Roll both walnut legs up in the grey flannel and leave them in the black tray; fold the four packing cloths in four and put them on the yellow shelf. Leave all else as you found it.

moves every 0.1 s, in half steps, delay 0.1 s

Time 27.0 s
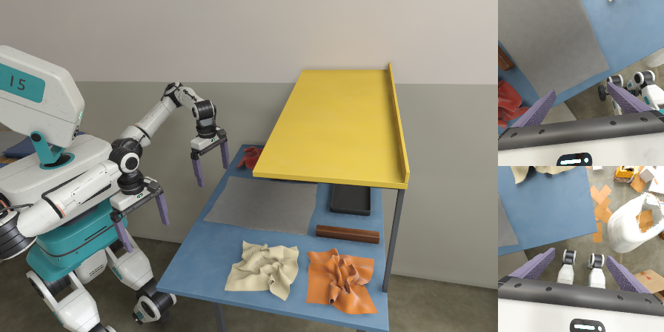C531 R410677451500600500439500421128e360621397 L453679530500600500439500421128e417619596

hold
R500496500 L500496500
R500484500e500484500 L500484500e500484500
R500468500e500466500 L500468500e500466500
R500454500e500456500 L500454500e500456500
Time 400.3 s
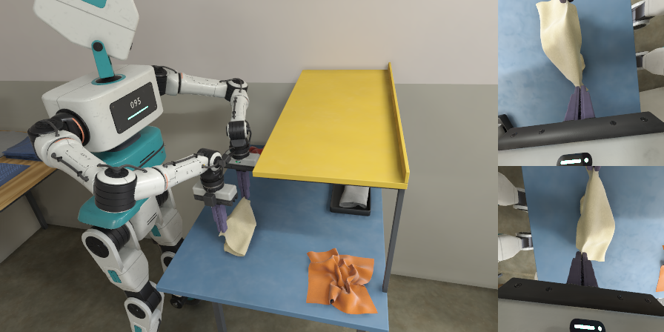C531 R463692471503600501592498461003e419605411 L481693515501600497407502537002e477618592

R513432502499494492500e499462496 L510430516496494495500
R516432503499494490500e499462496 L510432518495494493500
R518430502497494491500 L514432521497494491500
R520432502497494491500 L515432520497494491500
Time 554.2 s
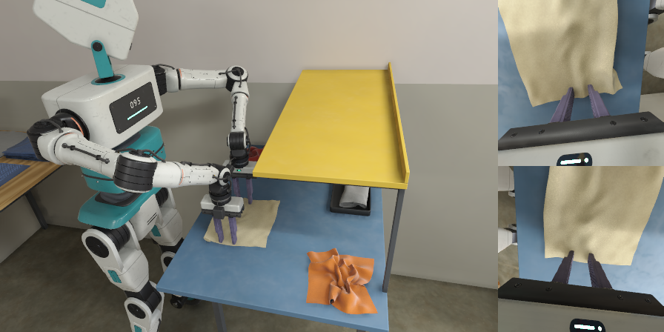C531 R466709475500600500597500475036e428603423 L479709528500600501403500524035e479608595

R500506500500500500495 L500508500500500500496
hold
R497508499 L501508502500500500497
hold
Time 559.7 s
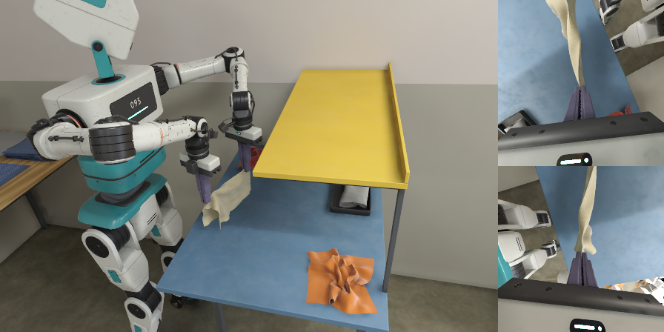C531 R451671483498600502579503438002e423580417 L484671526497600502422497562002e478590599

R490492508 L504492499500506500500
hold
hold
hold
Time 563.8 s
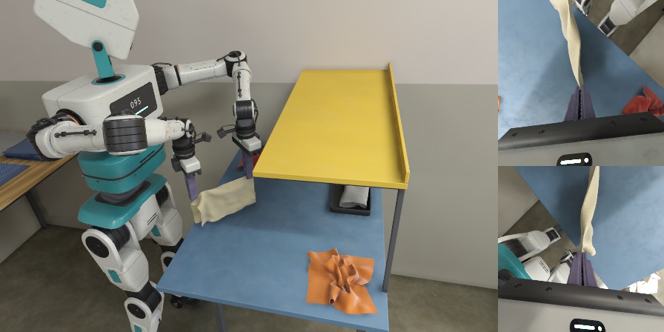C531 R438678496497600505549506413002e427580425 L486678523497600506451493587002e480592592

R510534486503500501500 L507534485
R513534476 L511534477502500499500
R517534469503500501500 L515536471503500501500
R520534466 L520534466
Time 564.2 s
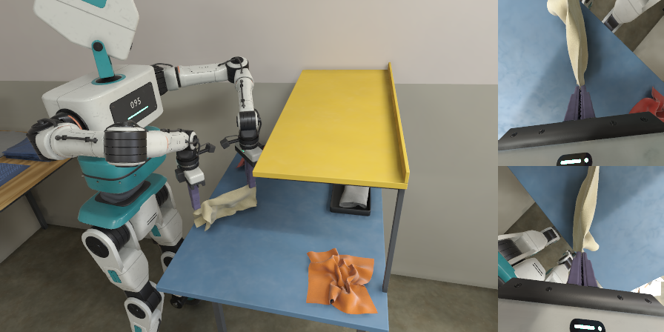C531 R440685492496600507549508413002e427585422 L488685519496600507451492586002e481596587

R521534463 L521534463
R521534463502500499500e489514481 L522532465502500499500
R520532466 L520532466
R520532466 L520532466
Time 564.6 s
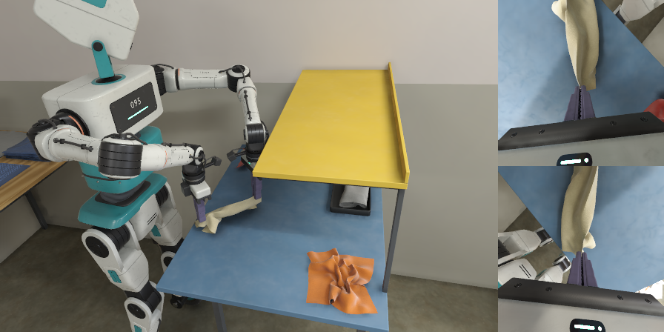C531 R445693484495600509549510413002e424589417 L492693511495599509451489586002e482601576

R519532468 L520532467
R519532468 L519532468
R519530468 L519530468
R517526469 L517528469e494514458
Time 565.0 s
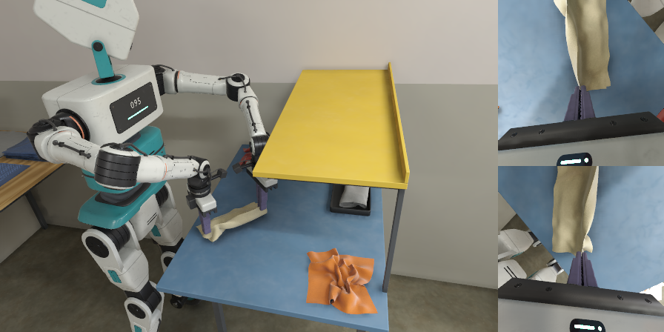C531 R448699478495600509549510413002e423594414 L496699505495599509451489586002e482607567

R515522471 L515522471
R515518476 L515518476
R514514478 L514514478
R510510482 L510510482
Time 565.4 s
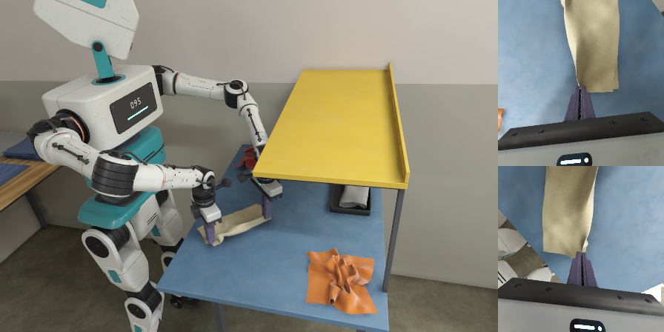C531 R452704472495600509549510413002e421597412 L499704499495599509451489586002e480610559

R507508485 L508506487
R505504490 L506504492
R504502494 L504502494
hold
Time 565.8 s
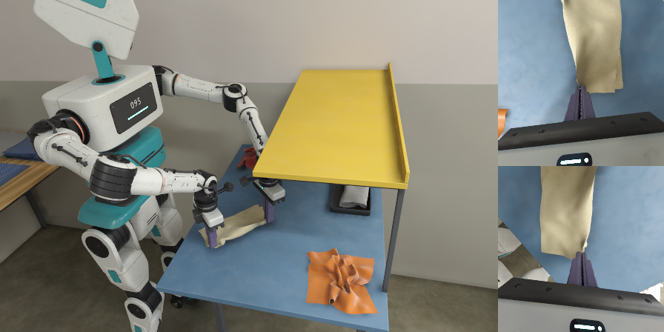C531 R454706468496600509549510413002e420598411 L501706496495599509451490586002e479612555

hold
L500500500
hold
R500500500501500502523 L500500500501500502522
hold
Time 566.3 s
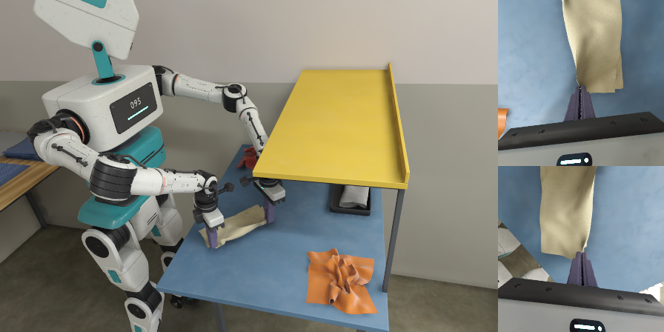C531 R454706468495600509549510413002e420598411 L501706495495599509451490586002e478612554

hold
R500500500497500499500 L500500500497502499500
R500498500 L499498498495502498500
R500490500492500494500 L502490499490500495500
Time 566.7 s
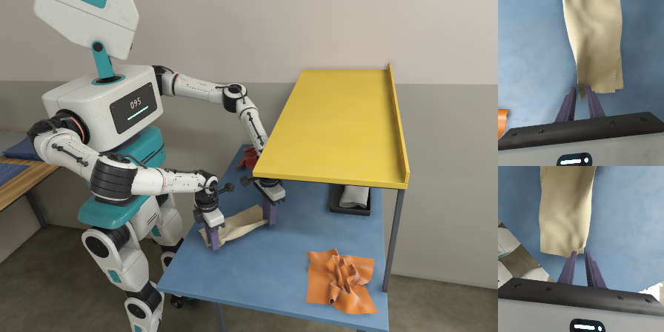C531 R454706468495600508549509413025e420598411 L501706495495600508451491587024e479612555

R499480498484500491500 L503482497484500491500
R500468500479500488500e520458527 L502470499479500488500
R501462502479498488520e521456531 L498462501479498488520
R503466503487488492500e511466519 L492466507487488494500
